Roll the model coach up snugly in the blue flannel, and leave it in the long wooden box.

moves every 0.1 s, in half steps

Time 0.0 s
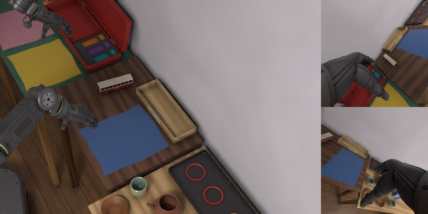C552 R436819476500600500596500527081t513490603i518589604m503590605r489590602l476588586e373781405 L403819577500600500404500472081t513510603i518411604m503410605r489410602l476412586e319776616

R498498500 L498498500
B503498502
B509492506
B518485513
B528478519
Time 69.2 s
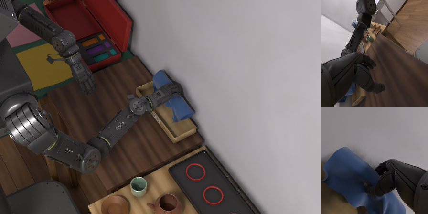C552 R515871554554572543556431546039t515516605i517569605m502566607r490564602l477562592e438846461 L428864554516598507446502584053t513494604i518428605m504428605r490428602l476426592e347805606

hold
hold
hold
hold
hold
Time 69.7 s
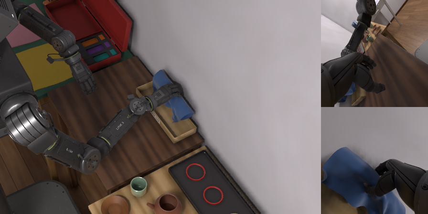C552 R515871554554572543556431546039t515515605i517568605m502566607r490564602l477562592e438846461 L428864554516598507446502584053t513494604i518428605m504428605r490428602l476426592e347805606

hold
hold
hold
hold
hold
hold
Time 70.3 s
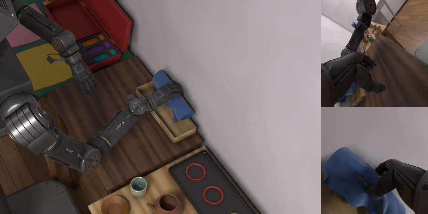C552 R515871554554572543556431546039t515515605i517568605m502566607r490564602l477562592e438846461 L428864554516598507446502584053t513494604i518428605m504428605r490428602l476426592e347805606

hold
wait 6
R499512497
R499526497
R492542494e475506522
R484550491e478506514
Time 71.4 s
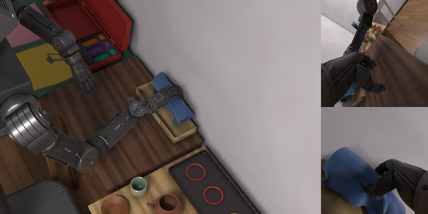C552 R515876554554572544556431546039t515515605i517568605m502566607r490564602l477562592e436847463 L428864554516598507446502584053t513494604i518428605m504428605r490428602l476426592e347805606

R478546486497500503500e489506495
R475536482494500508500e508502477
R477526483489500515500
R480520487485500519500
R486516492484500521500
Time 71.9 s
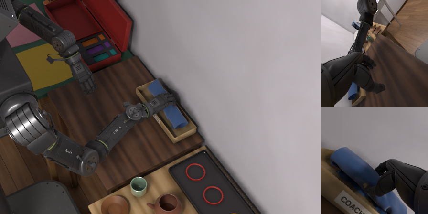C552 R510883551548579538561439550039t515516605i517568605m502566607r490564602l477562592e437847460 L428864554516598507446502584053t513494604i518428605m504428605r490428602l476426592e347805606

R494512495482500520500
R496510498484498521500
R500506500484498521500
R501506498484498521500
R501506498482500520500
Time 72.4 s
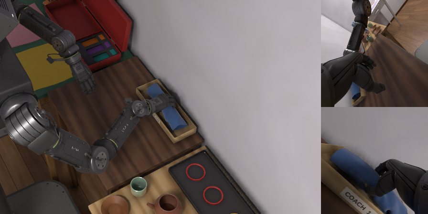C552 R510886551535589529569455556039t514516605i517568605m502566607r490564602l477562592e445843458 L428864554516598507446502584053t513494604i518428605m504428605r490428602l476426592e347805606

R501506498482500520500
R502504501484500521500
R502504501484500521500t499515497
R504506502484500521500t499516497
R504506502484500521500t499516496i501497500
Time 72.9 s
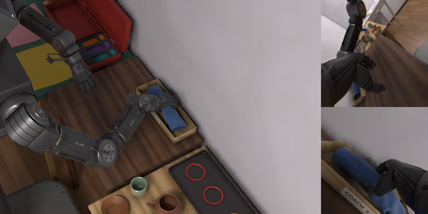C552 R510887551523596518574471560039t515517605i517569605m502566607r490564602l477562592e451838461 L428864554516598507446502584053t513494604i518428605m504428605r490428602l476426592e347805606

R504504502486500518500t499517496m501489497
R502504501487500514500t499518496i500495500m501488497
R502504501491500511500t500521495i500493500m501487497
Rt500522494i500492500r500497500
Ri500492499
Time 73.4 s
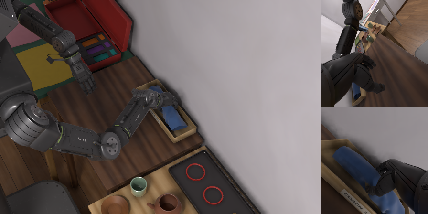C552 R510888551512599510577484562038t515518605i517570606m503567607r489565602l477563592e455834465 L428864554516598507446502584053t513494604i518428605m504428605r490428602l476426592e347805606

Rt500523494m501486497
Rt500523493
hold
Rt500522494
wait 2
Rt499521495i500493500m501487497
Rt499520495
Rt499513497i500496500m501492498r500500499l500502501
Rt498499500i501500500m501500499r500505500l500507501
Rt498489500i501503500m501506499r500509500l500512500
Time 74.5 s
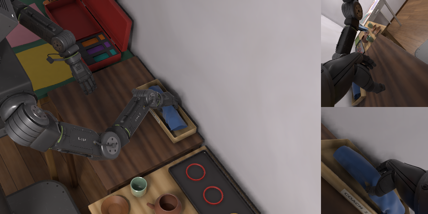C552 R510888551512599509577485562040t514517605i517570606m503568606r489568602l476568593e455834465 L428864554516598507446502584053t513494604i518428605m504428605r490428602l476426592e347805606

R499500497t498487500i501503500m501506499l501509499
Rt499489500i500503500m500506499
Rt499495500m500502500l500502500
Rt500499500
hold
